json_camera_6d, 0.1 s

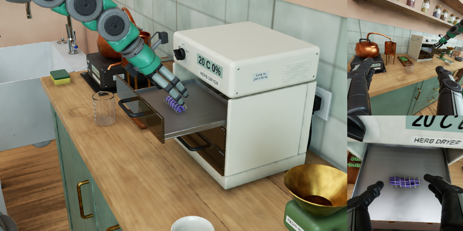R -10 -63 1059, 54 60 59, 52 32 -79, 90, tips 0 -55 146, 12 47 147, -12 58 146. L -609 -255 1380, 100 6 1, -1 36 -93, 126, tips 0 75 145, 12 -74 147, -12 -74 147. Camera 650, -1 -90 -44
{"right": {"position": [-0.010, -0.063, 1.059], "rotation": [0.662, -0.737, 0.136, 0.517, 0.318, -0.795], "gripper": 0.090, "thumb": [0.000, -0.055, 0.146], "index": [0.012, 0.047, 0.147], "middle": [-0.012, 0.058, 0.146]}, "left": {"position": [-0.609, -0.255, 1.380], "rotation": [0.061, -0.932, -0.356, -0.010, 0.356, -0.934], "gripper": 0.126, "thumb": [0.000, 0.075, 0.145], "index": [0.012, -0.074, 0.147], "middle": [-0.012, -0.074, 0.147]}}

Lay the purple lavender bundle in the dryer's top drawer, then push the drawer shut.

{"right": {"position": [-0.043, -0.088, 1.030], "rotation": [0.687, -0.718, 0.115, 0.496, 0.347, -0.796], "gripper": 0.112, "thumb": [0.000, -0.065, 0.146], "index": [0.012, 0.065, 0.147], "middle": [-0.012, 0.070, 0.146]}, "left": {"position": [-0.610, -0.255, 1.380], "rotation": [0.061, -0.932, -0.356, -0.010, 0.356, -0.934], "gripper": 0.126, "thumb": [0.000, 0.075, 0.145], "index": [0.012, -0.074, 0.147], "middle": [-0.012, -0.074, 0.147]}}
